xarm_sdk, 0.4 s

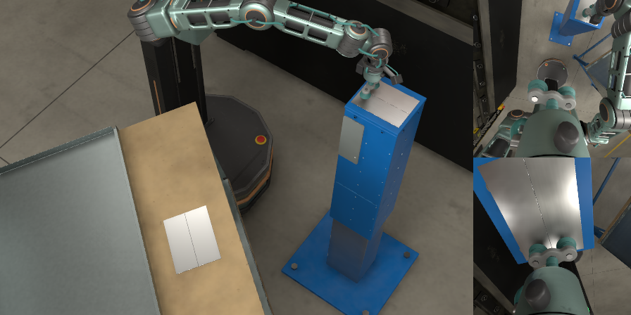R 682 7 1087, 0 0 -100, 0 -100 0, 40. L 459 128 1422, 0 0 -100, 0 -100 0, 40. Camera 1238 -1261 2709, -37 43 -82, 79 61 -3
right.set_servo_cartesian([681.7, 7.0, 1086.9, 179.8, 0.1, -0.2])
right.set_gripper_position(850)
left.set_servo_cartesian([459.2, 128.4, 1421.9, -180.0, 0.0, 0.0])
left.set_gripper_position(850)

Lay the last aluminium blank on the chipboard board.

right.set_servo_cartesian([681.4, 7.0, 1066.7, 179.8, 0.0, -0.1])
left.set_servo_cartesian([459.0, 128.3, 1421.9, -180.0, 0.0, 0.0])
